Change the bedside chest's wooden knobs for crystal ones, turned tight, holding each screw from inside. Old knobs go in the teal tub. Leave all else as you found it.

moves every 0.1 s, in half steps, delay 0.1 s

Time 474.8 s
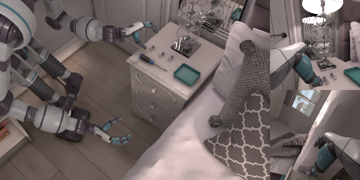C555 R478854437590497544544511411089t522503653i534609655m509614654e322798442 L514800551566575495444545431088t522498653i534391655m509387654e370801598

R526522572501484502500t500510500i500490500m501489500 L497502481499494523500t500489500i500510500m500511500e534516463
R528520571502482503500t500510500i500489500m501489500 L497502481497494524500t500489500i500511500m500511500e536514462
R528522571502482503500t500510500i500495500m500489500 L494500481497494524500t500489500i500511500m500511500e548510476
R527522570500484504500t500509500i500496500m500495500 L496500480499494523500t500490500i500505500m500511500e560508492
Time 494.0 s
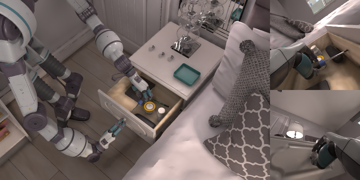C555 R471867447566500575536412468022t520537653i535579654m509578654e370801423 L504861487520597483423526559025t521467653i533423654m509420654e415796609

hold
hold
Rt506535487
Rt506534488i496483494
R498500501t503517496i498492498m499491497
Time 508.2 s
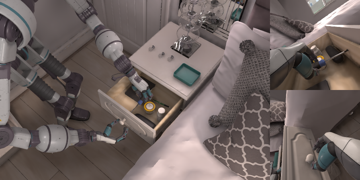C555 R471872445565500576559564450046t517525653i534591655m509591655e340783392 L504861487520597483423526559025t521467653i533423654m509420654e415796609

R499484498t505506500i500495500m500495500
R498478501t505502500i500495500m500495500
R497478504i500495500m500495500
R496480505i500495500m500495500
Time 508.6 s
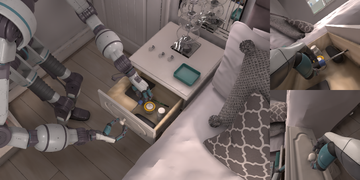C555 R471868446565500576558564450037t521526653i534583655m509583655e337781391 L504861487520597483423526559025t521466653i533423654m509420654e415796609

R494482506i500495500m500495500
R496488505i500495500m500495500
R497496502503500501500i500495500m500498500
Rt500503500i499498500m500497499
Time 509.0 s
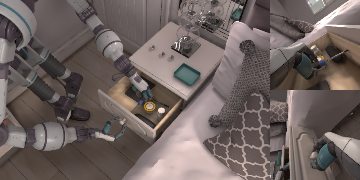C555 R470866447565500576558565450034t522527653i534580655m509581656e335781391 L504861487520597483423526559025t521466653i533423654m509420654e415796609

Rt501515498i499493498m499492497
R497500504t502527493i498487495m499486494
R497500504495500496500t503535488i497482493m499481491
R497500502474500469500t503530489
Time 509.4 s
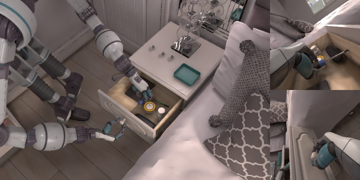C555 R471866447565500576559564450022t522536652i534577654m509580654e335781392 L504861487520597483423526559025t521466653i533423654m509420654e415796609

R496500500448500440500t503532488i497480493m499479491
R497500499437500423500
R497500499435502420500 Li497518493m500516494
R497500499434502418500i497481493
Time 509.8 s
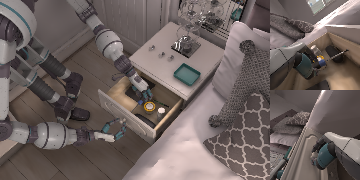C555 R470866447564500576576503436022t522536652i534576654m509579655e336791408 L504861487520597483423526559025t521466653i533423654m509420654e415796609

R498500501435502420500
R499500498435500420500
R499500498435500420500
R500500500435500420500
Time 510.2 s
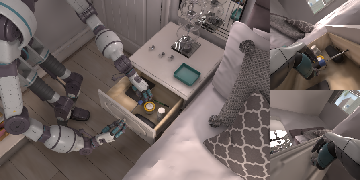C555 R470866447565500576551426457022t522536652i535576654m509579655e356800419 L504861487520597483423526559025t521467653i533422654m510420654e415796609

R500500500438500425500
R498498497458498450500
R497498495
R496498493498498497500 L495498496
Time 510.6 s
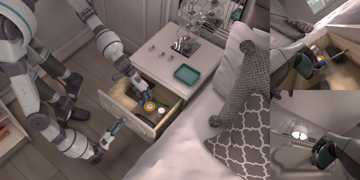C555 R470866447565500576526406478022t522535652i535575654m510578655e374801422 L504862487520597483423526559025t521467653i533423654m510420654e415796609

R493498492
hold
Rt504534487i496483494m498481491
hold
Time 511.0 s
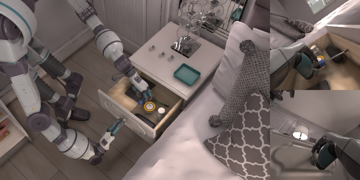C555 R470866447565500576526406478022t522535652i534575654m509578655e374801422 L504861487520597483423526558025t521467653i533423654m510420654e415796609

hold
hold
R497498495t503527491i498486495m500485493
R498498497t501511498i499495499m500494498
R501498497t500499500i500501500m500501500
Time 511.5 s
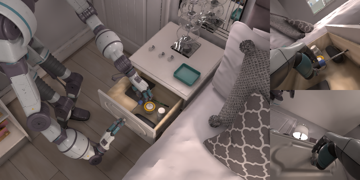C555 R470866447565500576526406478023t522534653i533576655m508578655e374801422 L504861487520597483423526559025t521467653i533423654m510420654e415796609

R502498499506500506500
R502500499527500533500i500501500
R500500500553500562500t500501500i500501500m500501500 L496500497
R497500499565502576500t500499500i500503500m500503500
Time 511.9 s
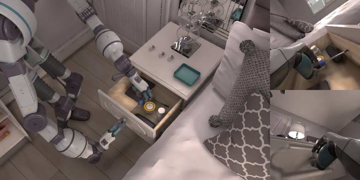C555 R470866447564500577552426457027t521532653i534578655m508580655e363801421 L504861487520597483423526559025t521467653i533422654m510420654e415796609

R496498497567502579500t500495500i500508500m500508500
R496500497568502581500t500493500i500511499m500509499
R497500499568502581500t500496500i500507499m501505499
R498500501566502582500t500500501i500502500m501501500
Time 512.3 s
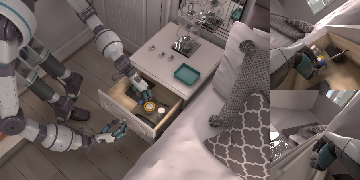C555 R470866447564499577576484437042t521526653i533588654m508589654e340795412 L504861487520597483423526559025t521466653i533422654m510420654e415796609

R498500501566500582500t500502500
R497500499566500582500
R498500501561500576500t500501500
R497500502537500550500
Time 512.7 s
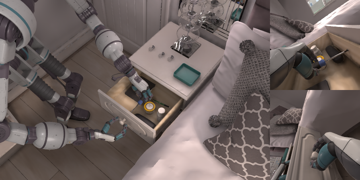C555 R470866447565499576563556447039t522528653i534587654m509588655e334783395 L504861487520597483423526558025t521467653i533422654m510420654e415796609

hold
hold
hold
hold
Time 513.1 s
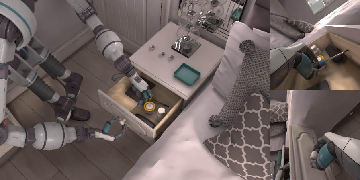C555 R470866447565500576558564450039t522528653i534587654m509588655e334781392 L504861487520597483423526558025t521466653i533422654m510420654e415796609

hold
hold
R502498499
hold
R502500499502500499500
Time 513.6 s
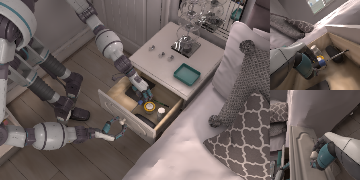C555 R470866447565500576558564450039t522528653i534587654m509588655e334781392 L504861487520597483423526558025t521467653i533422654m510420654e415796609

hold
hold
R497500499501500502500t500504500i500497500m500496500
Rt500505500i500495500m500495500
